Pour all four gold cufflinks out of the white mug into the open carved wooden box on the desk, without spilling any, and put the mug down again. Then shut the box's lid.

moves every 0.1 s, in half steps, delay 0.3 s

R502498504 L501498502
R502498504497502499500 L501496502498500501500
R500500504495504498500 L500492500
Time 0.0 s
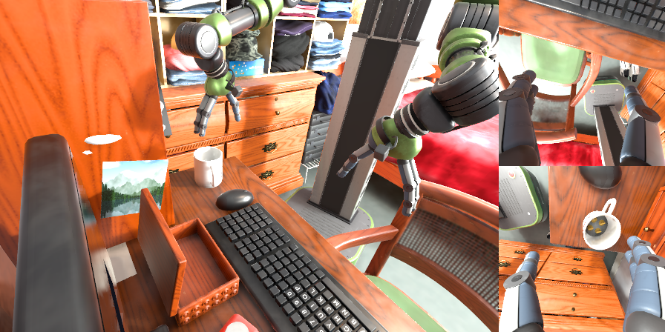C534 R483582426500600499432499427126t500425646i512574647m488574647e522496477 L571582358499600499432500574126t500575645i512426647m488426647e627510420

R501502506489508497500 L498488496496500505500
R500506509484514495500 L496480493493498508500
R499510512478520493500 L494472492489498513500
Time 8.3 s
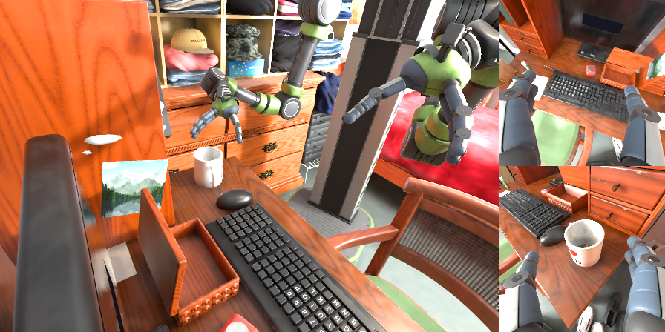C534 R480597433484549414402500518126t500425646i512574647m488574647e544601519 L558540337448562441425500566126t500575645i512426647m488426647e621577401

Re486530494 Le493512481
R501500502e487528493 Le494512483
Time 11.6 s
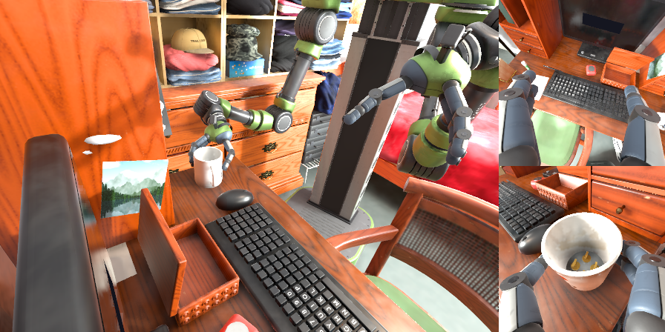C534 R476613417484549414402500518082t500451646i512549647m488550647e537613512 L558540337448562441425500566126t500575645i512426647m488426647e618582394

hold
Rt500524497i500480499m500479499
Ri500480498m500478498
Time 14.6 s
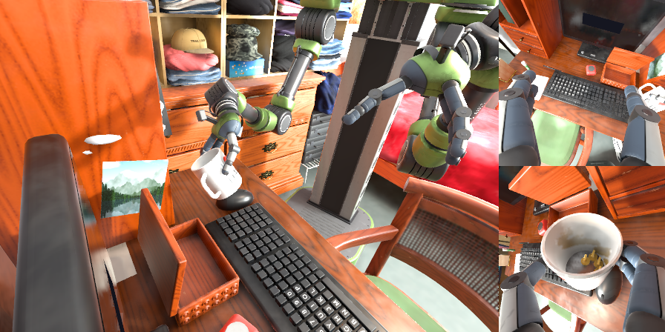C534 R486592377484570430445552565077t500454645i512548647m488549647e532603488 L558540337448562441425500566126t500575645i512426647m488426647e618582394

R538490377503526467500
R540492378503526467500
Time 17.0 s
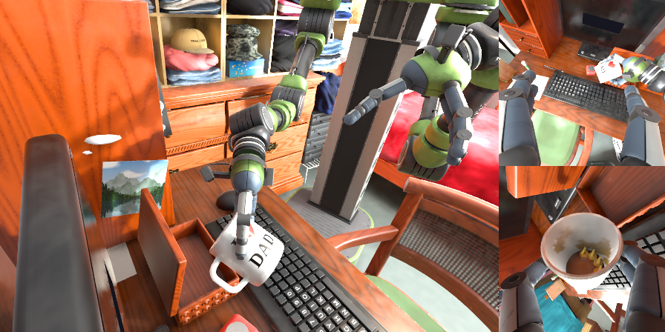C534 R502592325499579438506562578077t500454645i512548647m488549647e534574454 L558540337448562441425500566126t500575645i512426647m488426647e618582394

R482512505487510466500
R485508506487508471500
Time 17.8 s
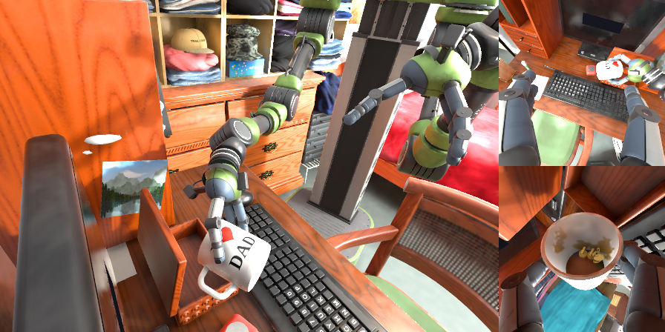C534 R497596325518566427536564568077t500454645i512548647m488549647e530575457 L558540337448562441425500566126t500575645i512426647m488426647e618582394

R493504508491504482500
R493502508491504482500
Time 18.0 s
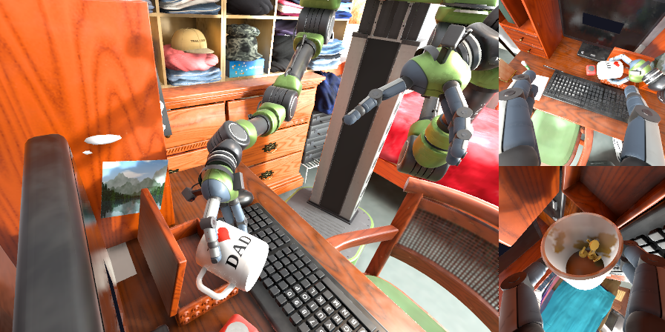C534 R496597325520563425541564565077t500454645i512548647m488549647e529575457 L558540337448562441425500566126t500575645i512426647m488426647e618582394

R491500509490506480500
R491502509490506480500
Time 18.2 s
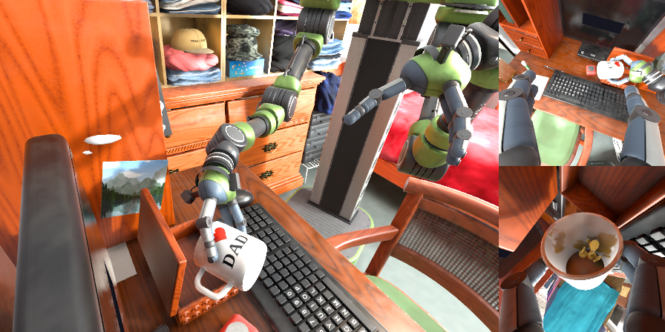C534 R496598326522560423545563563077t500454645i512548647m488549647e529576458 L558540337448562441425500566126t500575645i512426647m488426647e618582394

R491500509490506480500
R491498509491504482500
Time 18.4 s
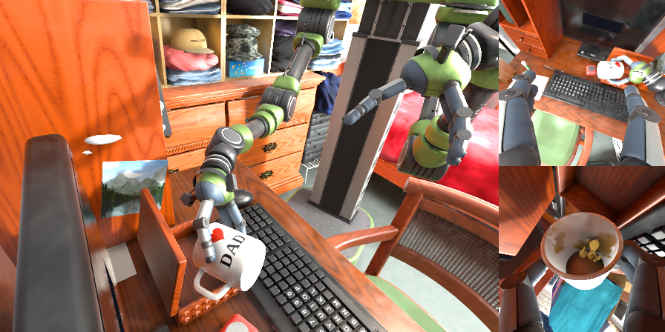C534 R495598326524558422548563561077t500454645i512548647m488549647e529576458 L558540337448562441425500566126t500575645i512426647m488426647e618582394

R492494511491504482500
R492494511489504483500
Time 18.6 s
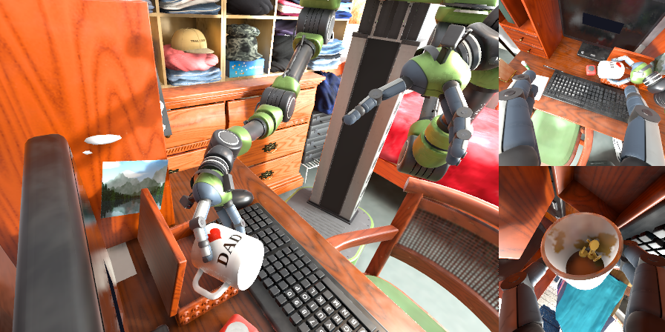C534 R494599326526553419554561558077t500454645i512548647m488549647e528577459 L558540337448562441425500566126t500575645i512426647m488426647e618582394

R492492511489506483500
R494494510490504485500
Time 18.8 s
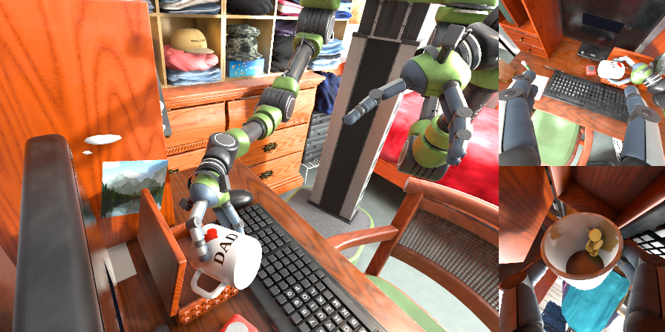C534 R493599326528550418558560556077t500454645i512548647m488549647e528577459 L558540337448562441425500566126t500575645i512426647m488426647e618582394

R496494509494504488500
hold
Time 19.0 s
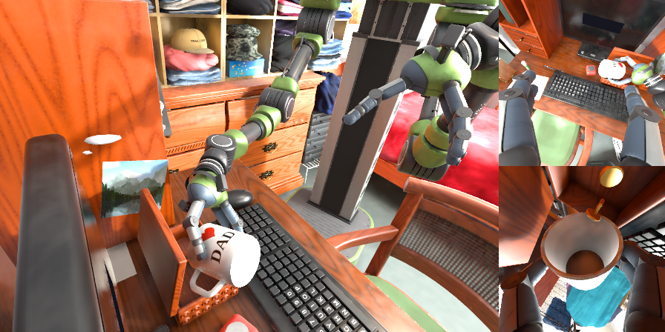C534 R492598327529546416561558553077t500454645i512548647m488549647e527578460 L558540337448562441425500566126t500575645i512426647m488426647e618582394

hold
hold
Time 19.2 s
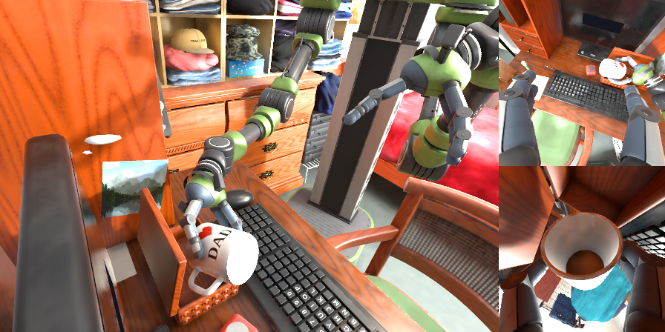C534 R492598327530542414565557551077t500454645i512548647m488549647e527578461 L558540337448562441425500566126t500575645i512426647m488426647e618582394

hold
hold
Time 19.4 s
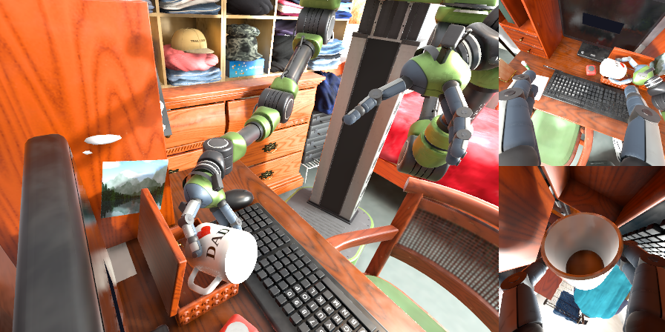C534 R492598327530541414566556550077t500454645i512548647m488549647e527579461 L558540337448562441425500566126t500575645i512426647m488426647e618582394

R503492505
R504492507
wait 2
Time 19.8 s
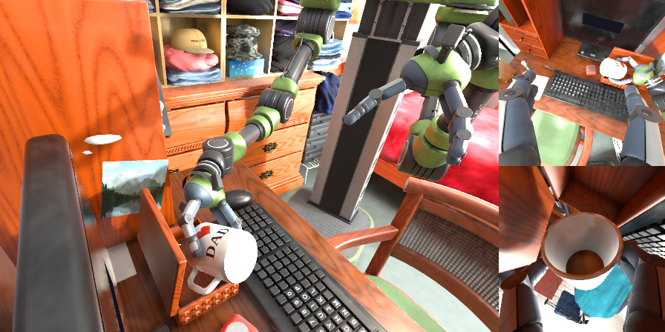C534 R492598327530541414566556550077t500454645i512548647m488549647e527579461 L558540337448562441425500566126t500575645i512426647m488426647e618582394

hold
hold
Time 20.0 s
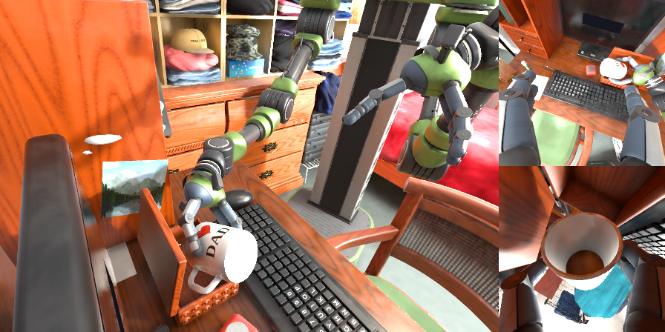C534 R492598328530541414566556550077t500454645i512548647m488549647e528579461 L558540337448562441425500566126t500575645i512426647m488426647e618582394

R502494504501500502500
R505494502503498505500
R509494500507496514500
R513494500511494521500
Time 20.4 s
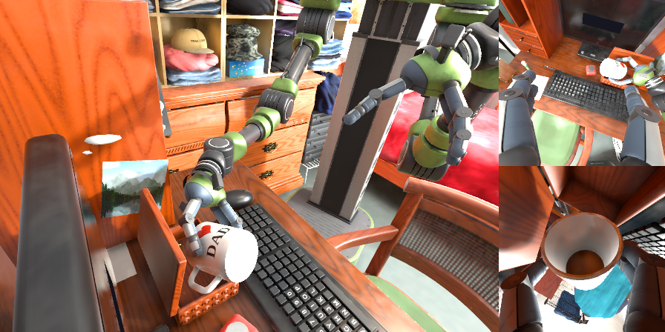C534 R492598328530541414566556550077t500454645i512548647m488549647e528579461 L558540337448562441425500566126t500575645i512426647m488426647e618582394

R519490497516492530500
R521488496518490536500
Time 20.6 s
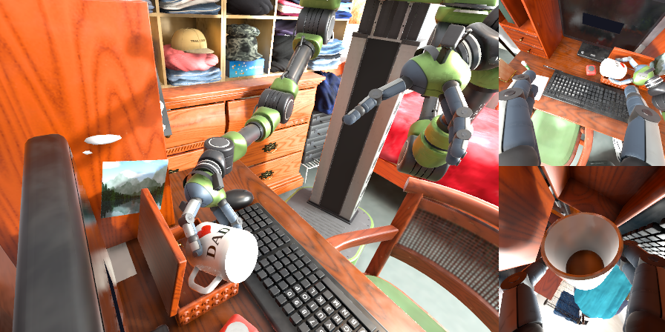C534 R492598327530542414565557551077t500454645i512548647m488549647e528579461 L558540337448562441425500566126t500575645i512426647m488426647e618582394

R522484495520488539500
R523482497519488542500
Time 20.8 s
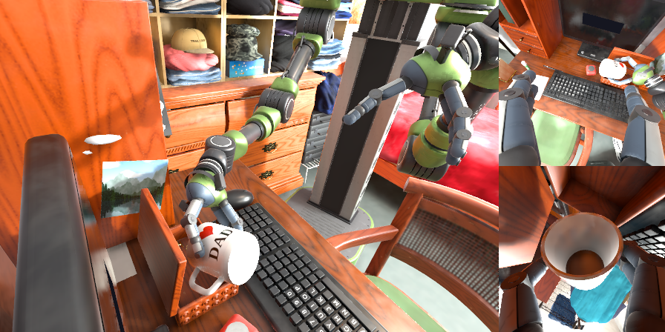C534 R493598327529546416561558553077t500454645i512548647m488549647e528578460 L558540337448562441425500566126t500575645i512426647m488426647e618582394

R524476499519488542500
R525476501518488543500
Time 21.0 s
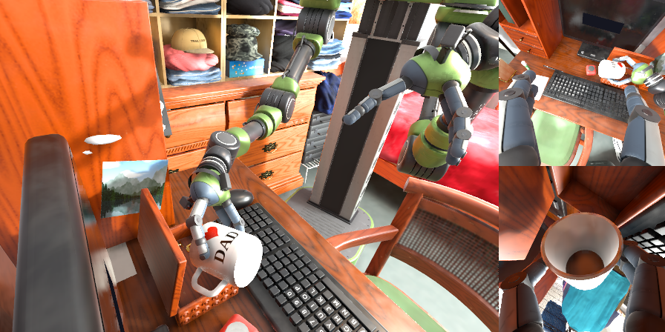C534 R495598326525555421552562559077t500454645i512548647m488549647e529577458 L558540337448562441425500566126t500575645i512426647m488426647e618582394

R525474501518488543500
R522476504518488543500
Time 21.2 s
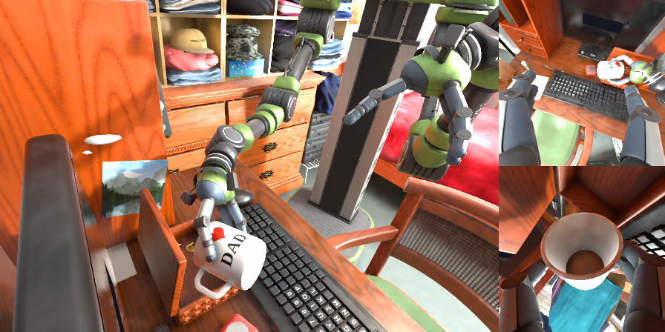C534 R496597326521563425541564565077t500454645i512548647m488549647e530576457 L558540337448562441425500566126t500575645i512426647m488426647e618582394

R521474510516486544500
R517476520514484545500
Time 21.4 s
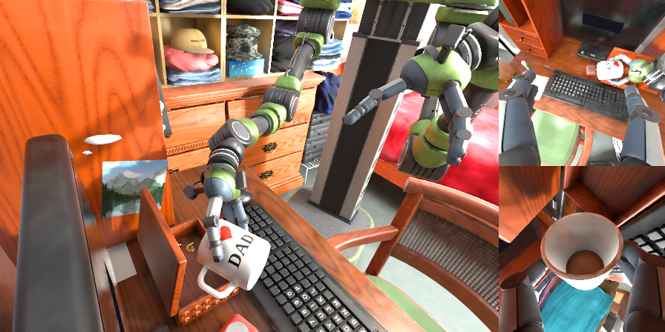C534 R498595325515569429531565570077t500454645i512548647m488549647e531575456 L558540337448562441425500566126t500575645i512426647m488426647e618582394

R504478543510482545500
R492482567506480542500
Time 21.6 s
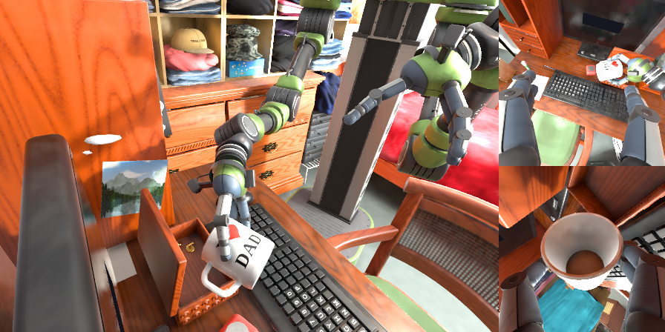C534 R500594325510573432523565573077t500454645i512548647m488549647e532575455 L558540337448562441425500566126t500575645i512426647m488426647e618582394

R475488596501478540500
R464492618497474538500
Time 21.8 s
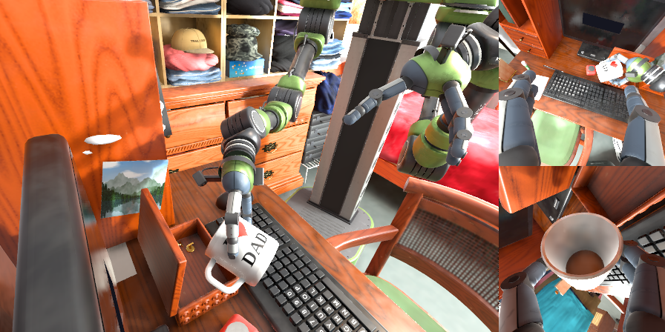C534 R501592327501578437507563577077t500454645i512548647m488549647e534576456 L558540337448562441425500566126t500575645i512426647m488426647e618582394

R458496632494472537500
R458498637493472535500
